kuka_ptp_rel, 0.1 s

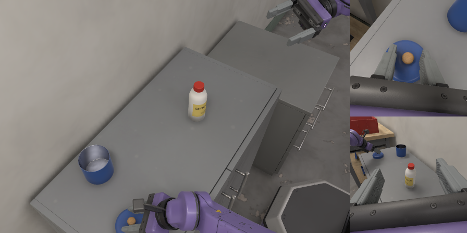R joints 114 60 65 135 -4 16 81, 472 -9 300, 53 83 -16, 84 -49 23, 94. L joints 127 85 28 93 -125 -33 -110, 558 589 49, 67 27 -69, 38 -93 0, 42. Torso joints 722. Camera 317 755 827, 34 -51 -79, -83 -56 0

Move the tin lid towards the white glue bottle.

L: PTP_REL {A1 -0.10, A2 -0.12, A3 -0.04, A4 -0.05, A5 -0.15, A6 0.11, A7 0.22}
